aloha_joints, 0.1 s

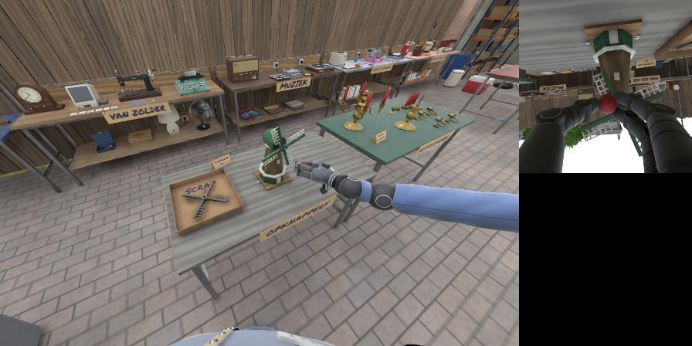R joints 76 66 -106 128 12 -34 -6, 781 -180 237, 83 47 -30, -44 89 15, 20, tips 0 -21 176, 15 23 178, -15 20 177. Torso joints 646. Base. Camera 138 -4 767, 74 4 -68, 5 -100 -1
[1.331, 1.149, -1.842, 2.231, 0.206, -0.586, -0.099, 0.13, 0.000, -0.021, 0.176, 0.015, 0.023, 0.178, -0.015, 0.020, 0.177, 0.646, 0.000, 0.000, 0.000]

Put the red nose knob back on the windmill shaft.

[1.221, 1.119, -1.830, 2.241, 0.506, -0.528, -0.351, 0.03, 0.000, -0.010, 0.172, 0.015, 0.011, 0.174, -0.015, 0.013, 0.175, 0.646, 0.000, 0.000, 0.000]
